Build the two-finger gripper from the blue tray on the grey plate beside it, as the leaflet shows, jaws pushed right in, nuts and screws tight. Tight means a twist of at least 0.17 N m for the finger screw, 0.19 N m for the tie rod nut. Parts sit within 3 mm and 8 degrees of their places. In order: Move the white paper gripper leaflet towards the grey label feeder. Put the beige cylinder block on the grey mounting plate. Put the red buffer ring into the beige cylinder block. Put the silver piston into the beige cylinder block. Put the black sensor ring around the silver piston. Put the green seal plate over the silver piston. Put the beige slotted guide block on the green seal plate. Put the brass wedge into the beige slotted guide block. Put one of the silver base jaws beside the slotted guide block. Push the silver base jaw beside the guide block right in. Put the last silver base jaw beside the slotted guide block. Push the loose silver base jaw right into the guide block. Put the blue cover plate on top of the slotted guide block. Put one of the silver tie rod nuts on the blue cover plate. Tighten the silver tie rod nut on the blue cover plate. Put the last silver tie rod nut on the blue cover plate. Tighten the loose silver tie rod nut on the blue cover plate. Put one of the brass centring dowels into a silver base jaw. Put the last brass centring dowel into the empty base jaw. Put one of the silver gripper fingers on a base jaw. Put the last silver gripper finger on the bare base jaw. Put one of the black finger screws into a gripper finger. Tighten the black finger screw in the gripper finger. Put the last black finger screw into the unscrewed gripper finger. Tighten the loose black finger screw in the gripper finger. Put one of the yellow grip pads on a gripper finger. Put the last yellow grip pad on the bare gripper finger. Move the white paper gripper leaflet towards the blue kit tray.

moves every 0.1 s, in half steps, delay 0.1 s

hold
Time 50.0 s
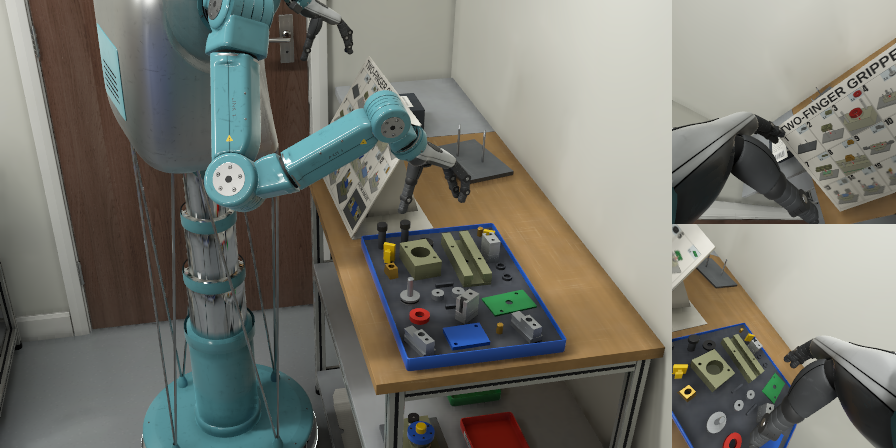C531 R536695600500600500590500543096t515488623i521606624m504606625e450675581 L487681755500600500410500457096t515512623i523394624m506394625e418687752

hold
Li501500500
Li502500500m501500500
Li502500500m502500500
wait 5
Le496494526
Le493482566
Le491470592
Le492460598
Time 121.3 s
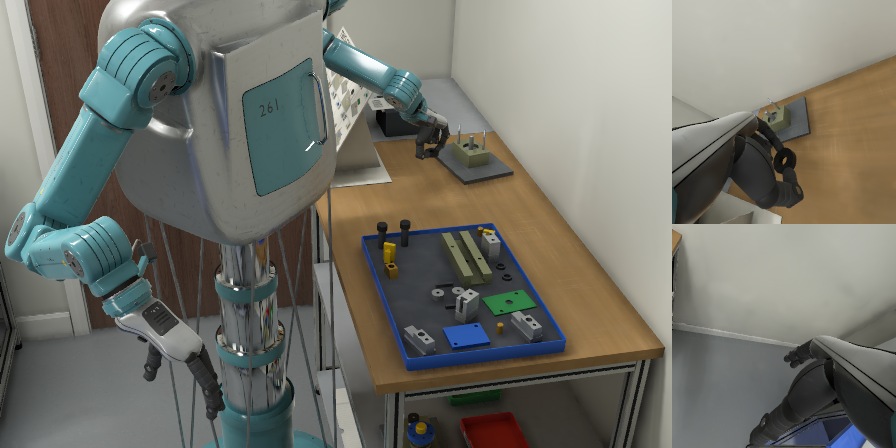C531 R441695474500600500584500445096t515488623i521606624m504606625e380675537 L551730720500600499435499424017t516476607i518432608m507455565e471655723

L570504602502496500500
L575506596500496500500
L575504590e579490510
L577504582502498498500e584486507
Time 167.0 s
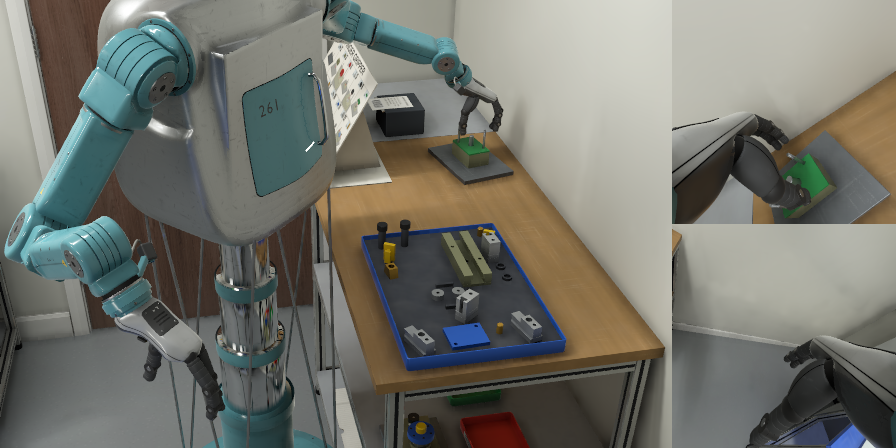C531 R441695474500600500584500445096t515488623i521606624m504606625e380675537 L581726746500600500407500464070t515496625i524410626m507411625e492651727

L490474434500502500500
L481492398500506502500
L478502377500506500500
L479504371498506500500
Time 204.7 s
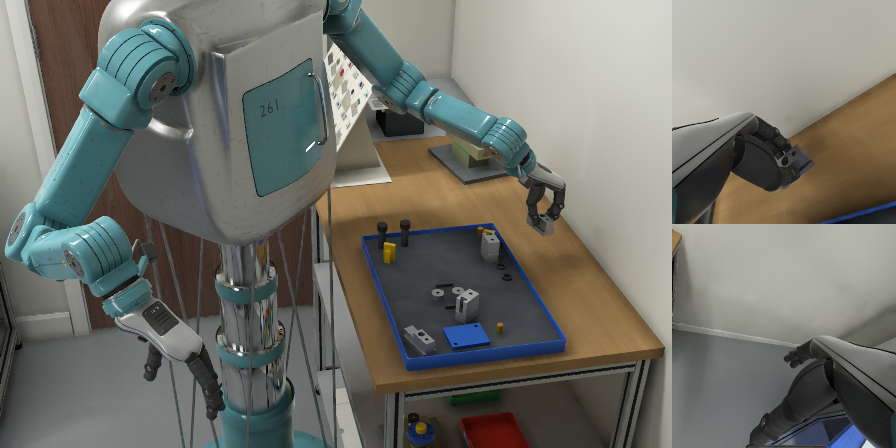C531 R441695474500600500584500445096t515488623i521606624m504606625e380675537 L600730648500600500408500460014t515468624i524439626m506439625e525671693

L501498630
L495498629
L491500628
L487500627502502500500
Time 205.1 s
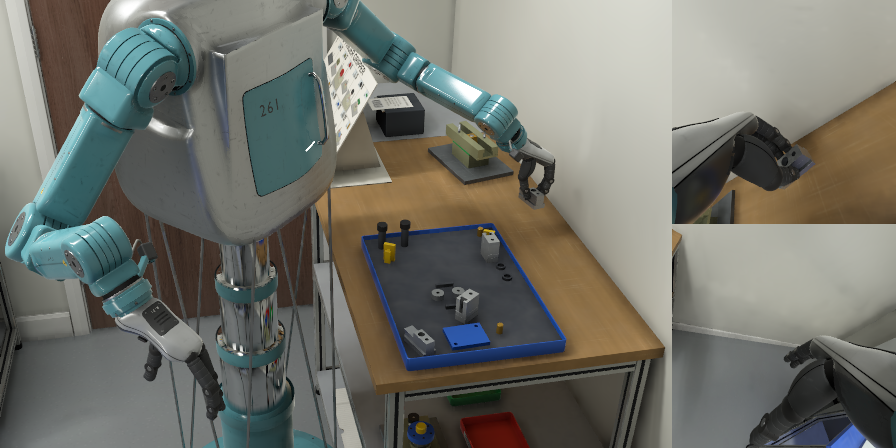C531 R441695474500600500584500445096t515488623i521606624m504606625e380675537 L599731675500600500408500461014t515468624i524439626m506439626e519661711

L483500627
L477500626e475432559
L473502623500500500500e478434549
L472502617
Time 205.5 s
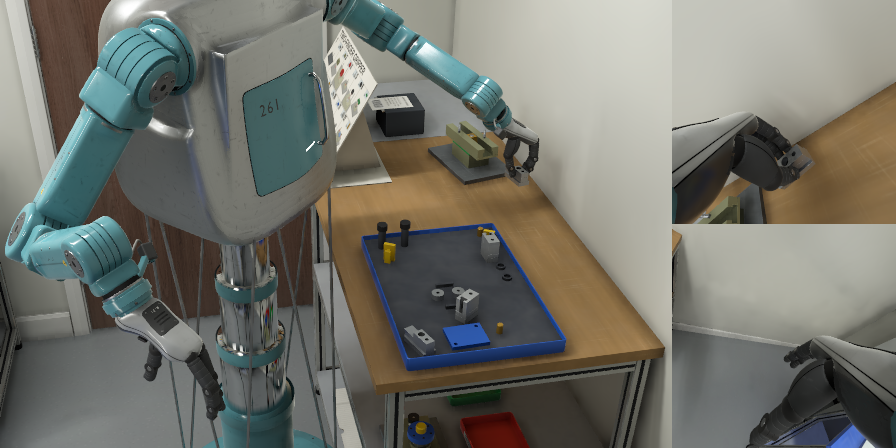C531 R441695474500600500584500445096t515488623i521606624m504606625e380675537 L595731702500600500408500462014t515468624i524439626m506439626e514647723

L474504607
L480512576
L489518543
L495516518
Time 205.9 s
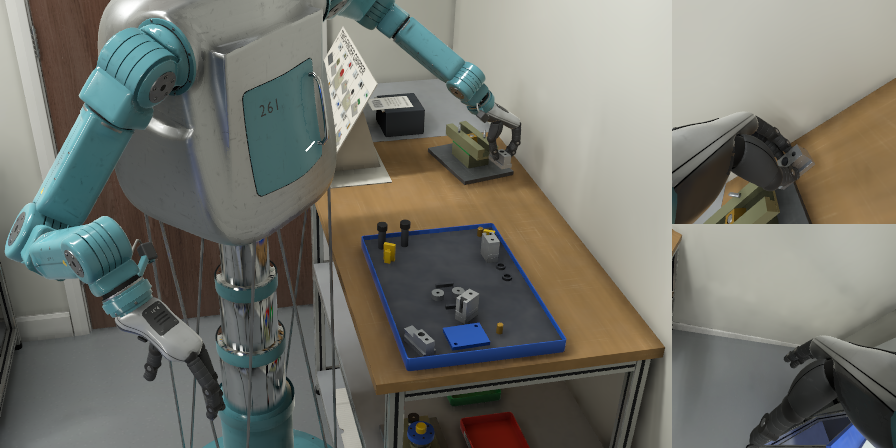C531 R441695474500600500584500445096t515488623i521606624m504606625e380675537 L590733721500600500407500462014t514468624i524439626m506439626e510642727

hold
hold
hold
L496498499502510498500
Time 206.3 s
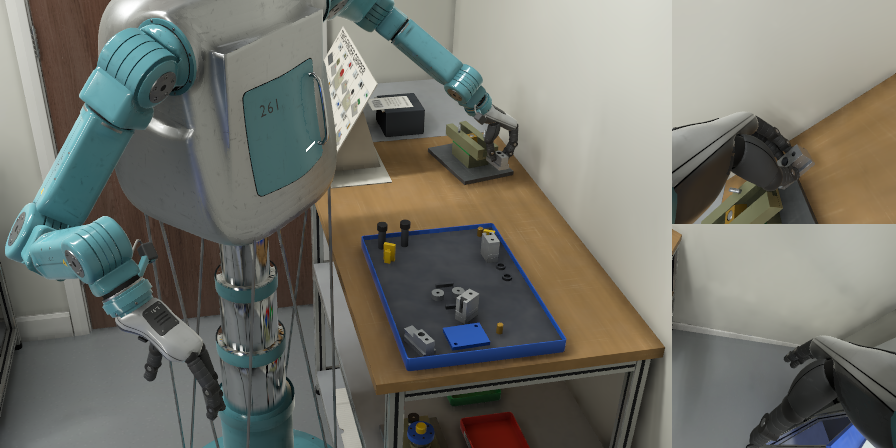C531 R441695474500600500584500445096t515488623i521606624m504606625e380675537 L590735723500600500407500462014t514468624i524439626m506439626e510643726

L492496501502518498500
L490496502502520498500
L491496503502518498500
L495498503
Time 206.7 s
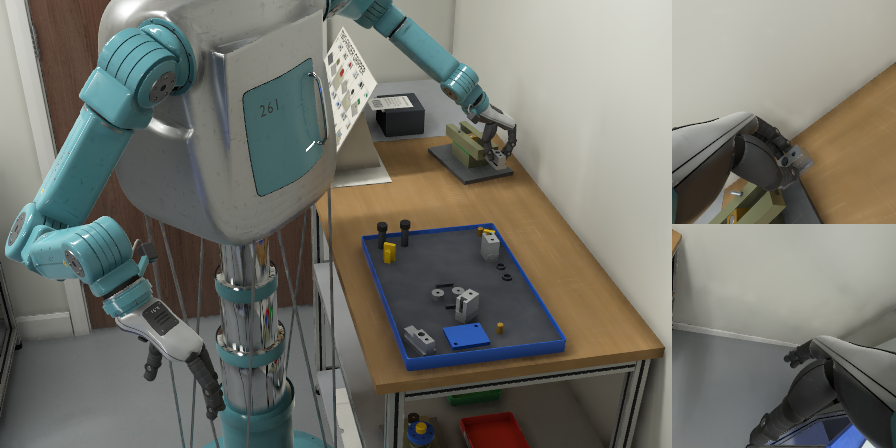C531 R441695474500600500584500445096t515488623i521606624m504606625e380675537 L589734723501600501404502473014t514468624i524439626m506439626e509641728

L497498504500504500500
L497498504
hold
L496498499500498500500
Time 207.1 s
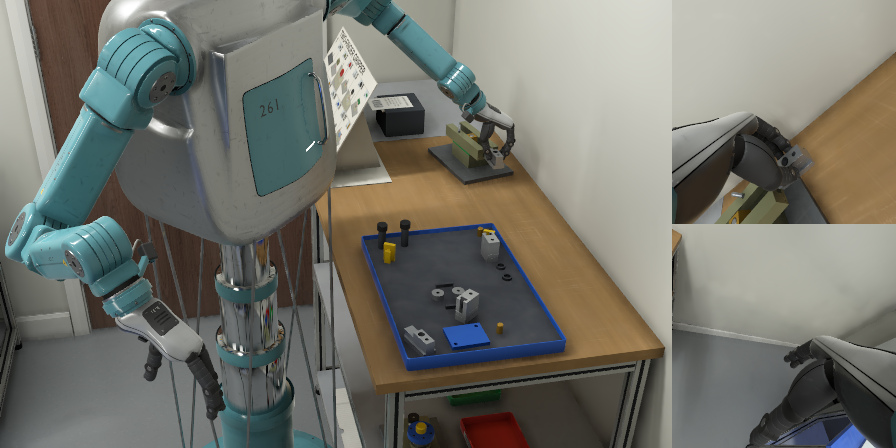C531 R441695474500600500584500445096t515488623i521606624m504606625e380675537 L588734724502600502403502476014t514468624i524439626m506439626e509640728

L496498499
L498498502500494500500
L499498504500490500500
L503498507500486500500
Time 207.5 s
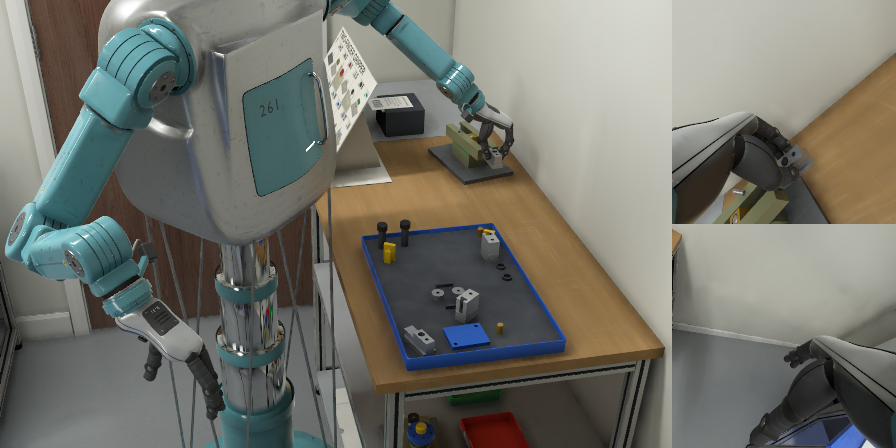C531 R441695474500600500584500445096t515488623i521606624m504606625e380675537 L587734724501600502403502474014t514468624i524439626m506438626e508641728

L503498509500486500500
L503498509500486500500
L503498507500488500500
L503498507
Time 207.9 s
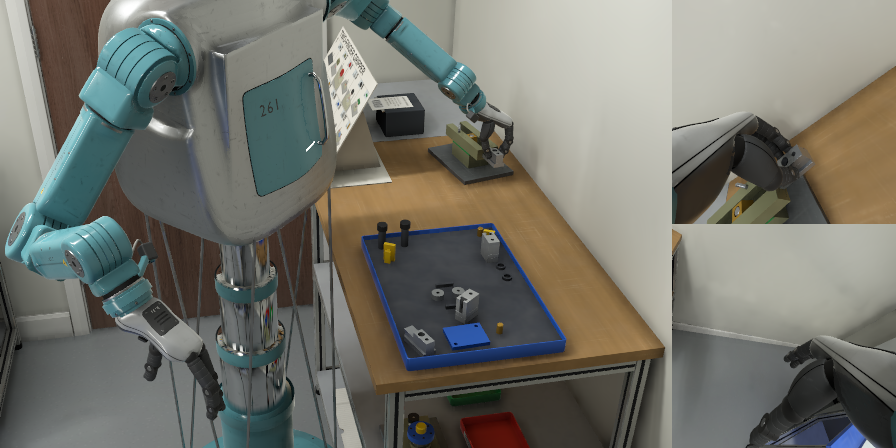C531 R441695474500600500584500445096t515488623i521606624m504606625e380675537 L588734726501600501407502464014t514468624i524439626m506439626e507643727

L502498502500496500500
hold
L500498500
hold
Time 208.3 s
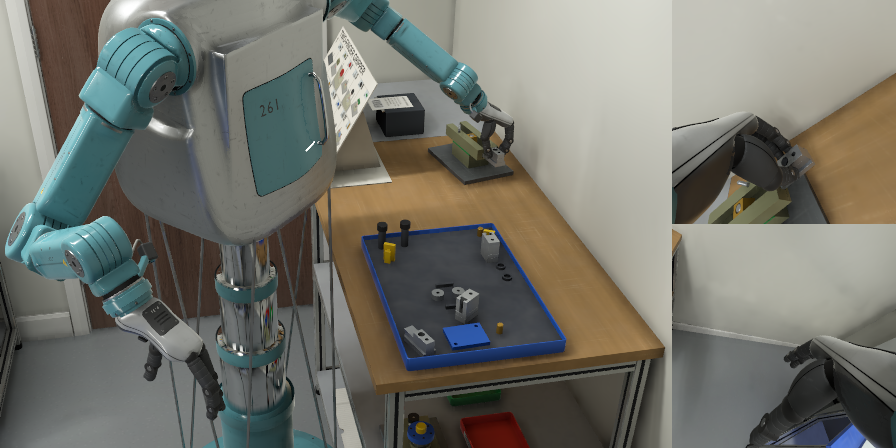C531 R441695474500600500584500445096t515488623i521606624m504606625e380675537 L588734726501600501408502461014t514468624i524439626m506439626e507643727

hold
L495498509
L491498519
L494498515
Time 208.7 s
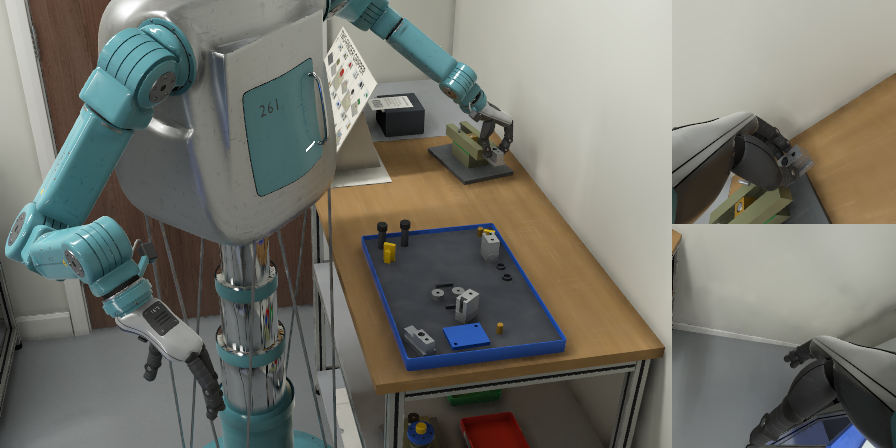C531 R441695474500600500584500445096t515488623i521606624m504606625e380675537 L588734728501600501408502461014t514468624i524439626m506439626e507643727

hold
hold
hold
L500500500t501492498i499505499m500504498
Lt501500500i500501500m500501500
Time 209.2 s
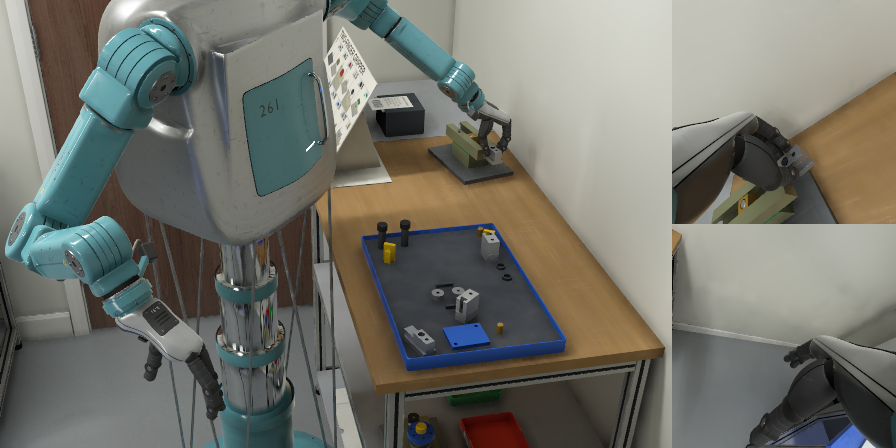C531 R441695474500600500584500445096t515488623i521606624m504606625e380675537 L587734729501600501408502461014t514468624i524439626m506439626e507643728

Lt500501500i500499500m500499500
Lt500501500i500498500m500498500
Lt500501500i500497500m500497500
Lt500502500i500497500m500497500
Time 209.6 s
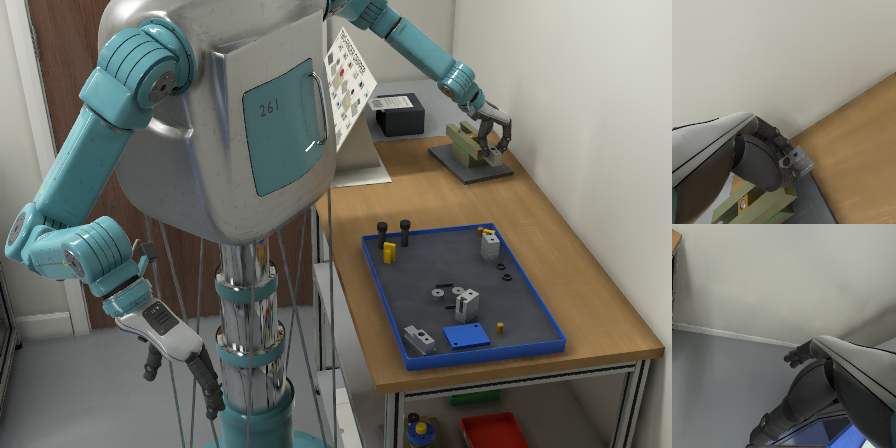C531 R441695474500600500584500445096t515488623i521606624m504606625e380675537 L587734729501600501408502461018t515470625i524437626m506437626e507643728

Lt500507500i500492500m500492500
Lt500507499i500492499
Li500495499
hold
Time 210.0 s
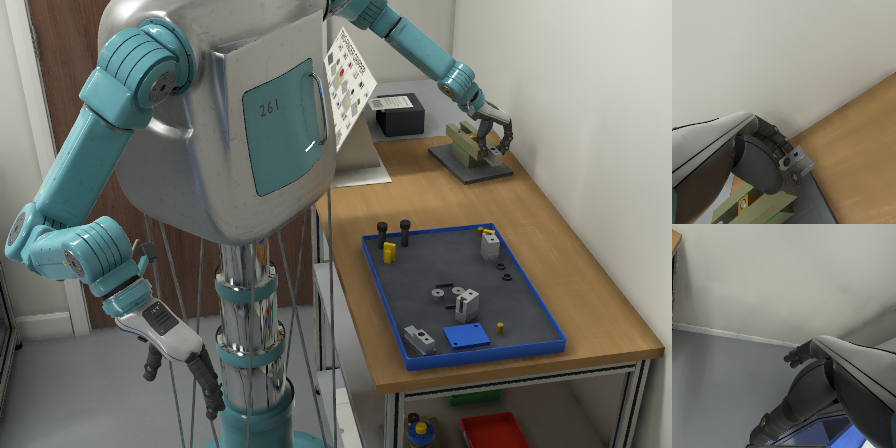C531 R441695474500600500584500445096t515488623i521606624m504606625e380675537 L587734729501600501408502461030t514475625i524431626m506430626e507643728

Lt501501500
hold
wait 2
L504500486
L513500466500502502500
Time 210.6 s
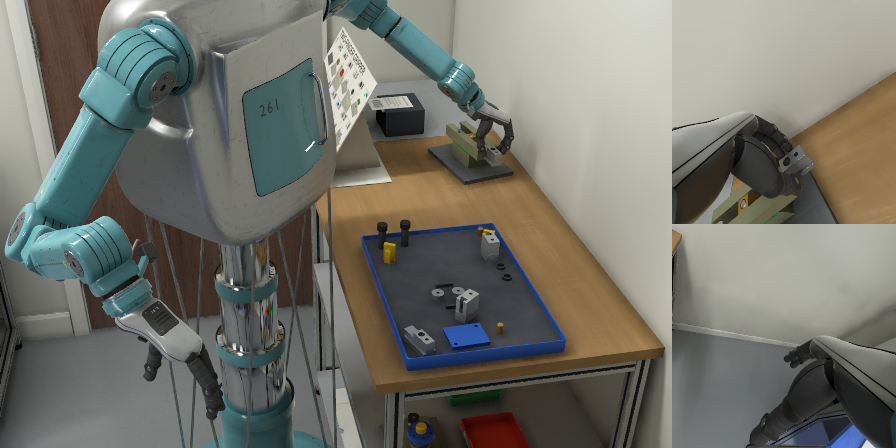C531 R441695474500600500584500445096t515488623i521606624m504606625e380675537 L587734729501600502408502461034t515478624i524429625m506428626e507643728

L526502459498502502500e528504488
L539502467498502502500
L538500488
L525500512
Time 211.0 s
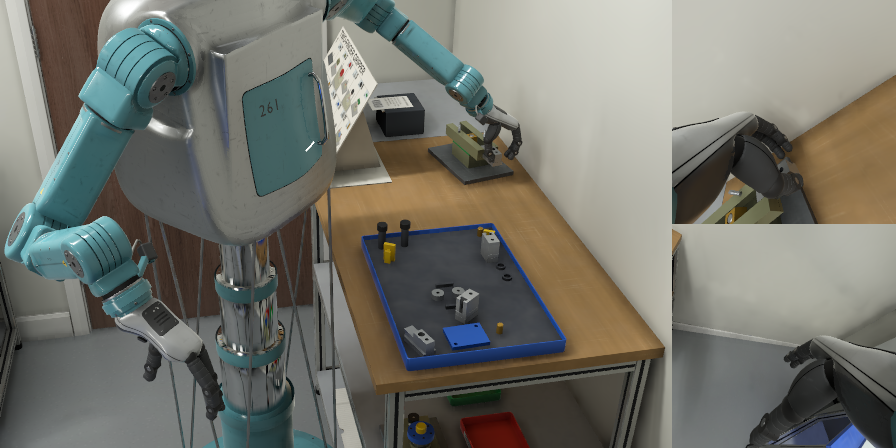C531 R441695474500600500584500445096t515488623i521606624m504606625e380675537 L592735722500600500407500462034t515478624i524429625m506428626e512644725

L506500529
L492500539
L483500544t498500500
L483500544
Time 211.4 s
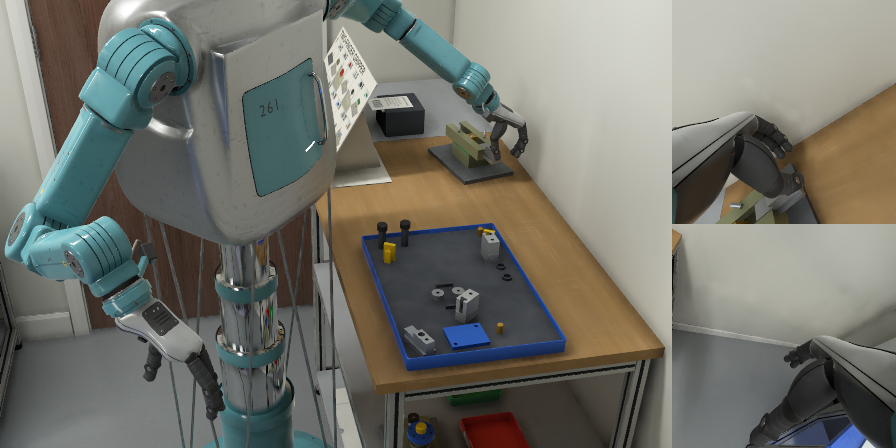C531 R441695474500600500584500445096t515488623i521606624m504606625e380675537 L594735728500600500407500462034t516478624i524429625m506428626e514642725

L487500534
L492500523
L496500512t499499500
L497500506
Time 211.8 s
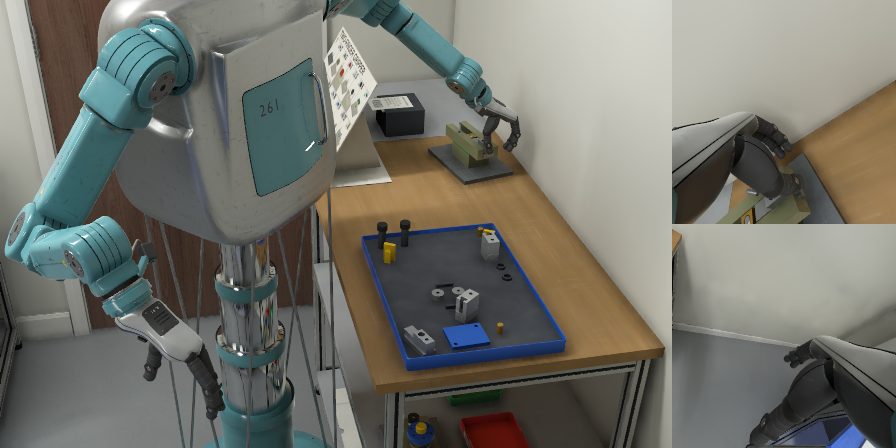C531 R441695474500600500584500445096t515488623i521606624m504606625e380675537 L592735734500600500407500462035t515478624i524429625m506428626e513640726

Lt498499500
hold
hold
L503500492t500498500m500502499
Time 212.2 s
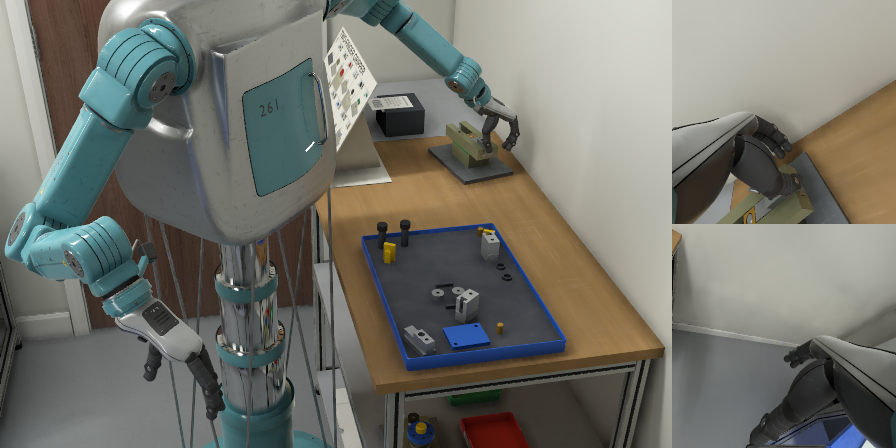C531 R441695474500600500584500445096t515488623i521606624m504606625e380675537 L592734735500600500407500462034t515478624i524429625m506428626e513640726

L504498486t501493499i500503500m500504499
L499486478500504500500t502488497i499506499m500507498
L491474466500508500500t502485497i499507499m500508498
L475478436500514500500t500505501i500499500m500498500
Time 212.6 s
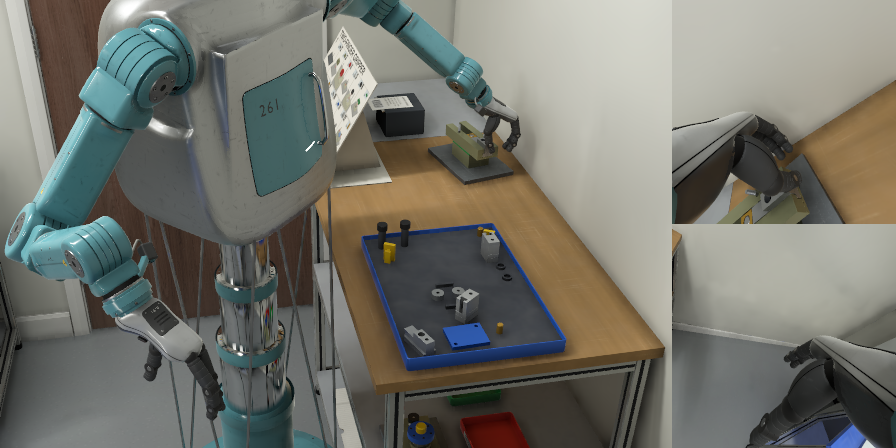C531 R441695474500600500584500445096t515488623i521606624m504606625e380675537 L592733732500600500407500463024t515471623i523432625m506433625e513640727

L464490404498520500500i501496501m500495501e470500512
L458496387498524500500t499510502
L457498380500528502500
L458500378500532500500
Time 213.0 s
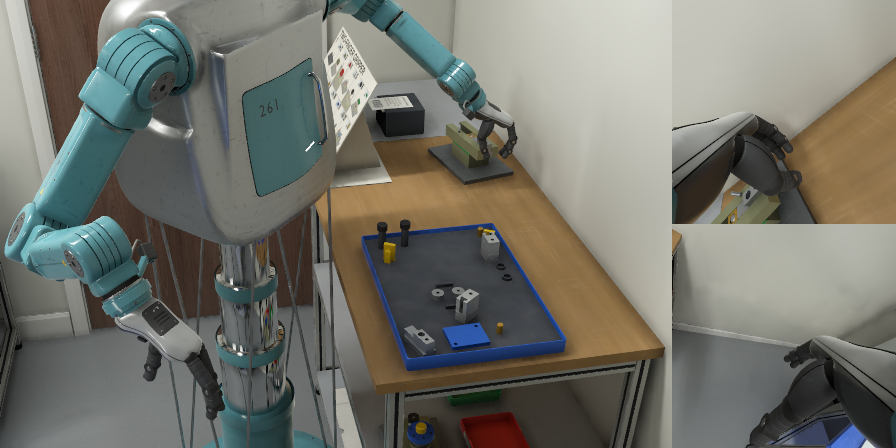C531 R441695474500600500584500445096t515488623i521606624m504606625e380675537 L584730711500600500402500478029t515475624i524431625m506431625e505640729

L455500380500536500500e496510497
L453500380498538502500
L455500380498540502500
L457502380500544502500
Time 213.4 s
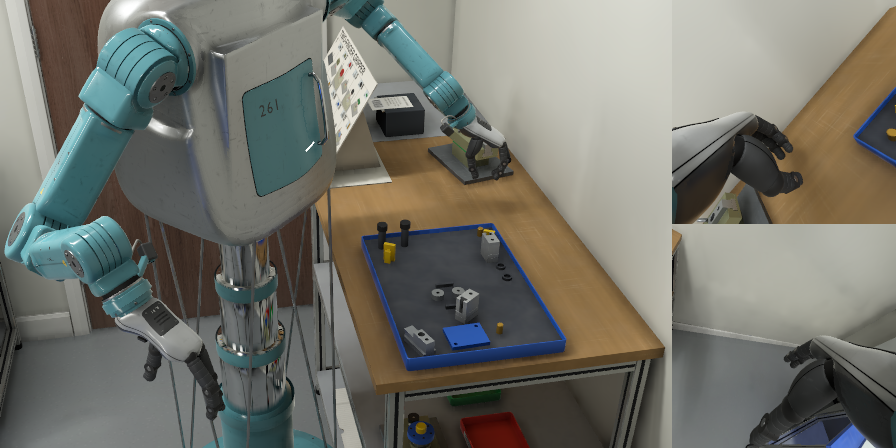C531 R441695474500600500584500445096t515488623i521606624m504606625e380675537 L575730685500600500400500505030t515476624i524431625m506431625e506643728

L455502380500548500500
L455500380498552500500
L455500380498554502500
L457502380498556502500
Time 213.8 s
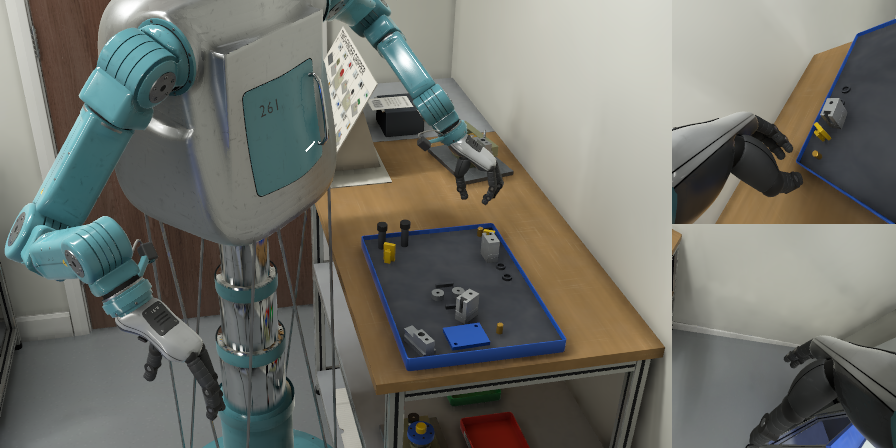C531 R441695474500600500584500445096t515488623i521606624m504606625e380675537 L566730660500600501408500539030t515476624i524431625m506431625e511648724

L457502382500560502500
L455502380500564502500
L457502380498566502500
L457504380498570502500
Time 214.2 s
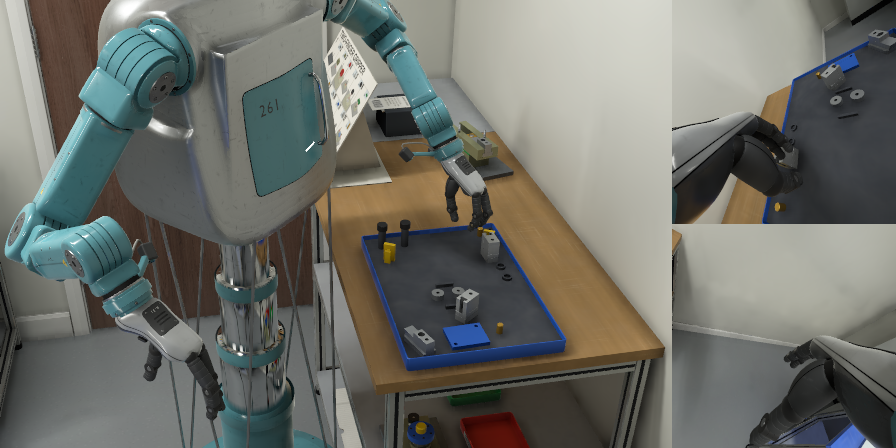C531 R441695474500600500584500445096t515488623i521606624m504606625e380675537 L557731638500600501429499571030t515476624i524431625m506431625e518653717

L457504380498572502500
L459502385498574502500
L460502389498574500500
L462504391500574500500
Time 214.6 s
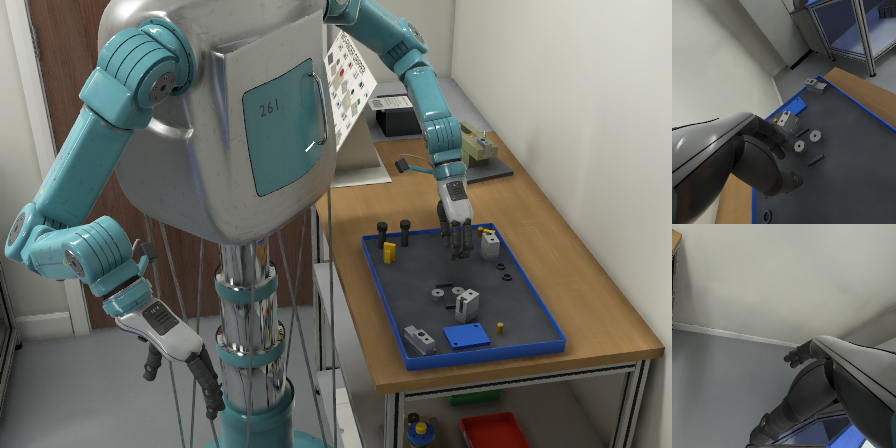C531 R441695474500600500584500445096t515488623i521606624m504606625e380675537 L547731610500600500481500598030t515476624i524431625m506431625e532661698

L461504393500574502500
L463502397500574502500
L464502402500574502500
L466504404500574500500
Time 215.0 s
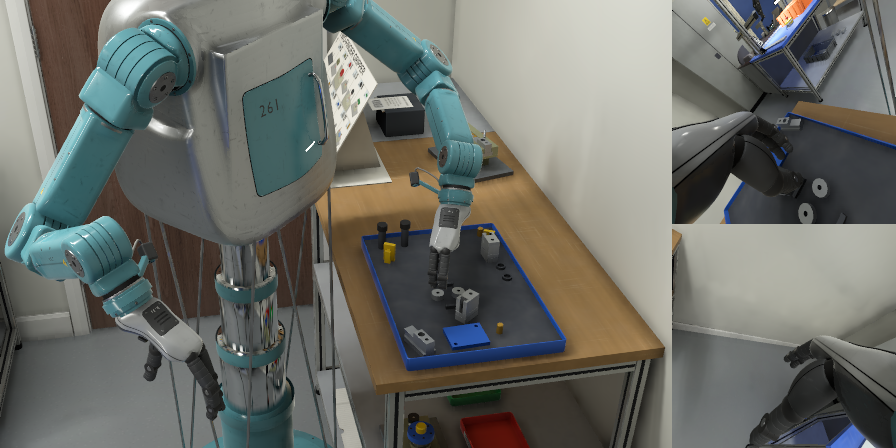C531 R441695474500600500584500445096t515488623i521606624m504606625e380675537 L540732590500600501528499596030t515476624i524431625m506431625e539664680

L468504406498572500500
L467502410498570500500
L469504421500564500500
L478512444500546500500
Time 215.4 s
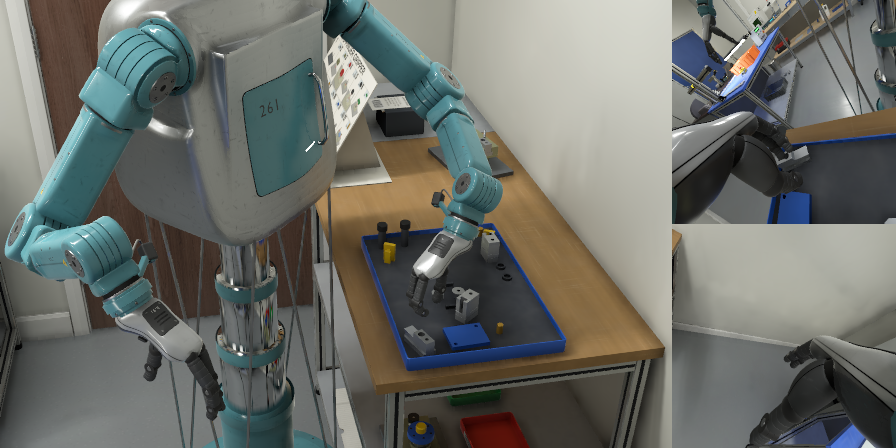C531 R441695474500600500584500445096t515488623i521606624m504606625e380675537 L532733568500600500576500564030t515476624i524431625m506431625e540665644

L488520470500526500500
L498516490
hold
L500502498
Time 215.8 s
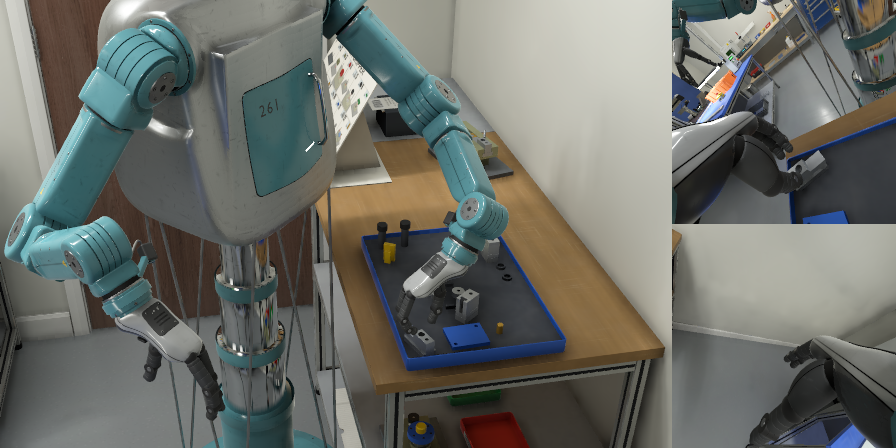C531 R441695474500600500584500445096t515488623i521606624m504606625e380675537 L530736562499600500586500551030t515476624i524430625m506431625e537665636

hold
hold
hold
L501520504
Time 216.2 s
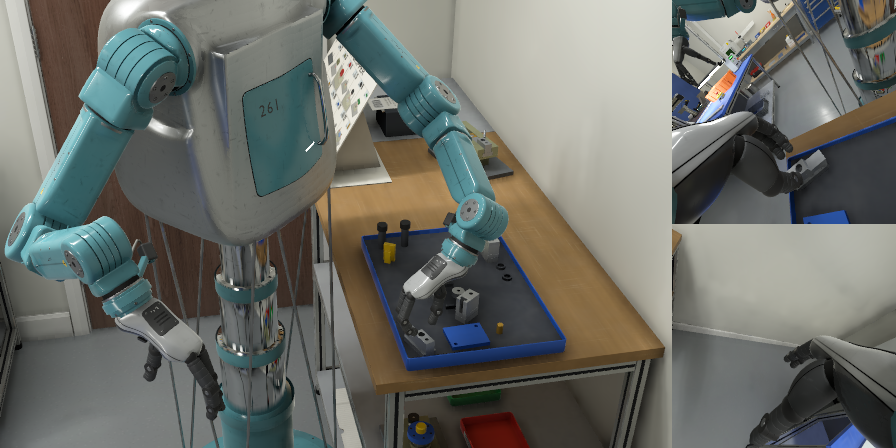C531 R441695474500600500584500445096t515488623i521606624m504606625e380675537 L530736562500600500586500551030t515476624i524430625m506431625e537665635

L503538505
L502540502
L500532500
L500520500
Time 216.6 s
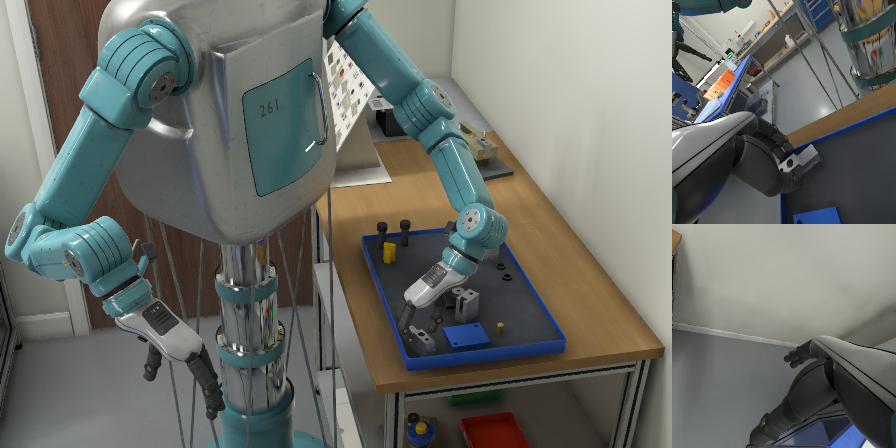C531 R441695474500600500584500445096t515488623i521606624m504606625e380675537 L530743562499600500586500551030t515476624i524431625m506431625e533666632

L500508500
hold
hold
Lt500497500i500503500m500502501
Lt500494500i500505500m500504501
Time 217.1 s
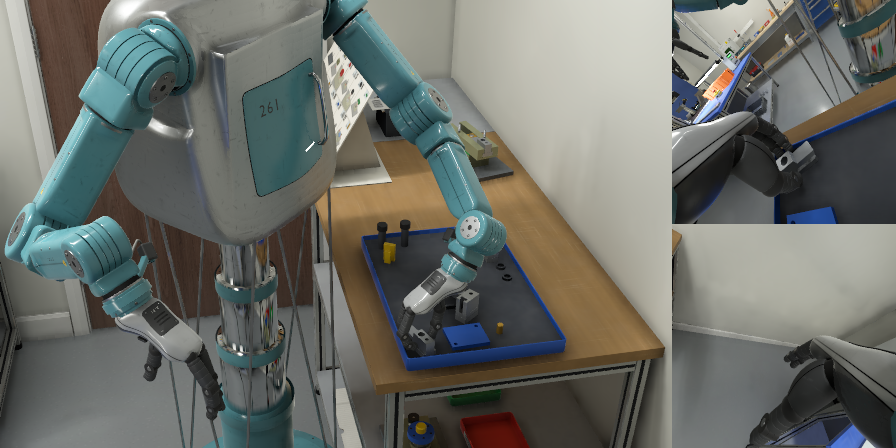C531 R441695474500600500584500445096t515488623i521606624m504606625e380675537 L530745563500600500586500551029t515475624i524431625m506431625e533667632

Li500505500m500505500
Lt500495500i500505500m500506500
Lt500496500i500505500m500506500
Lt500496500i500505500m500505500
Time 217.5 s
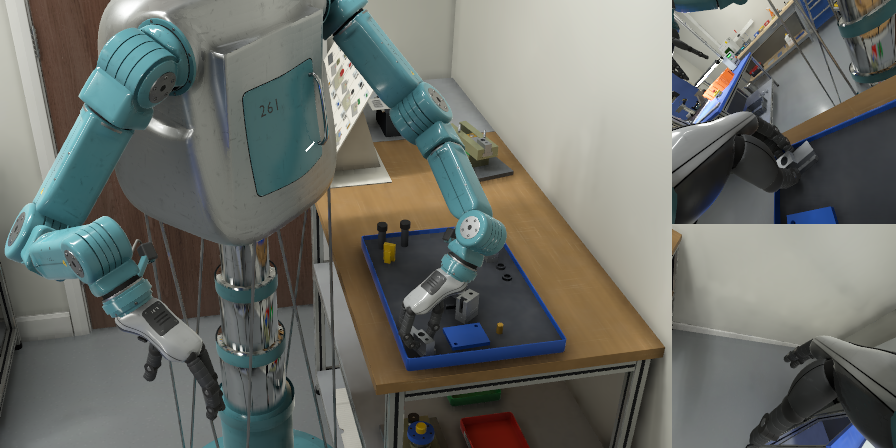C531 R441695474500600500584500445096t515488623i521606624m504606625e380675537 L530745563500600500586500551018t515469624i524436626m506436626e533667632

Lt500500499i500501500m500501500
Lt500494498i499503499m500503498
Lt501488496i499506498m500506497
Lt501484495i499508497m500508496
L500496500m500507497
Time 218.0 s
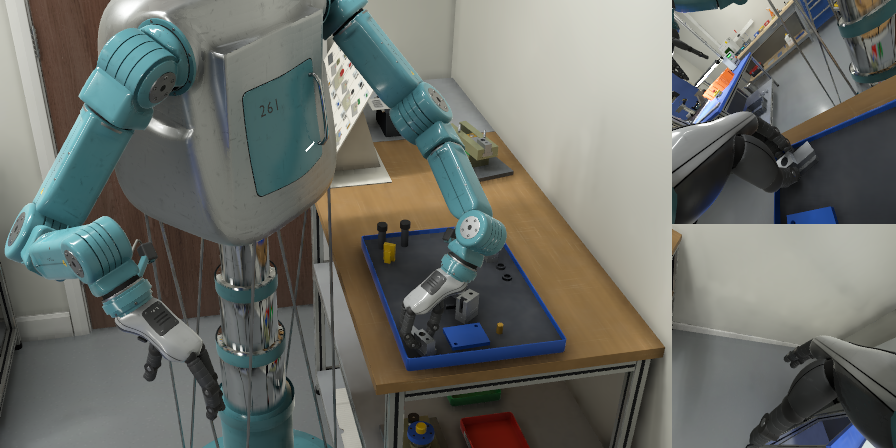C531 R441695474500600500584500445096t515488623i521606624m504606625e380675537 L531745563500600500586500551014t515468624i524439626m506438625e533667632

L500478500
L500454500
L500432498
L500416500500502500500
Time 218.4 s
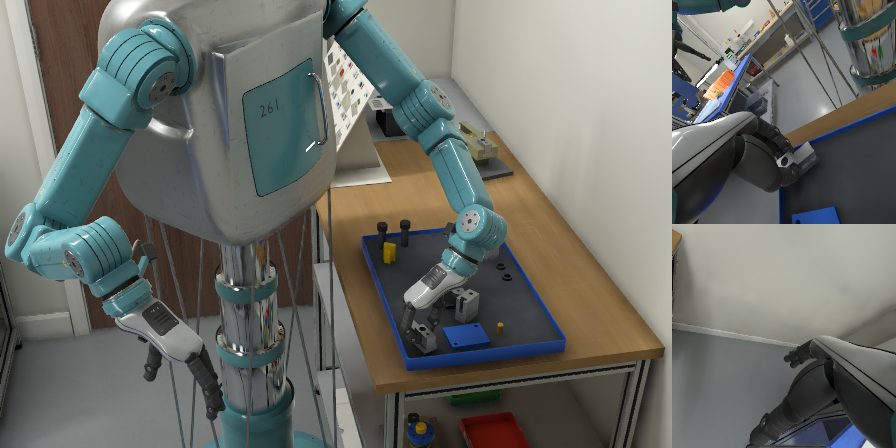C531 R441695474500600500584500445096t515488623i521606624m504606625e380675537 L531739563500600500586500551014t515468624i524439625m507439625e537665636

L500408500e537470526
L500408500e535468520
L500410500e530468515
L500410500e526470512
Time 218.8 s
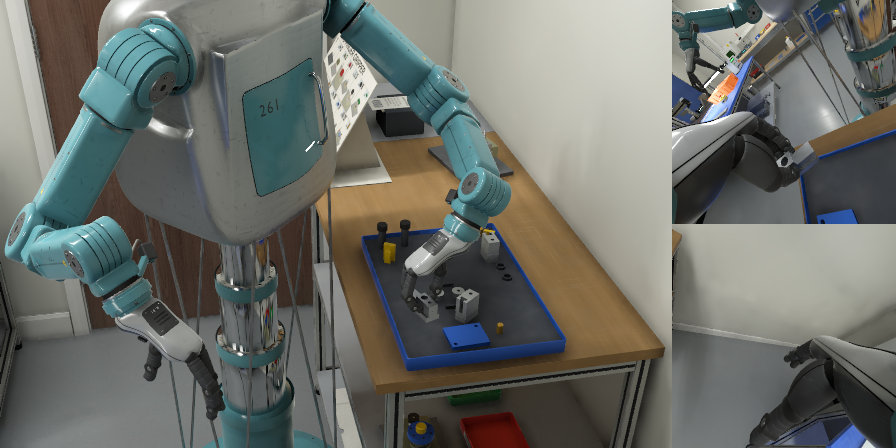C531 R441695474500600500584500445096t515488623i521606624m504606625e380675537 L531720563500600500587500550014t515468624i524439625m507439625e544659641

L498410500e525468508
L500416500e521470505
L500432498e516474500
L500452500e510482500
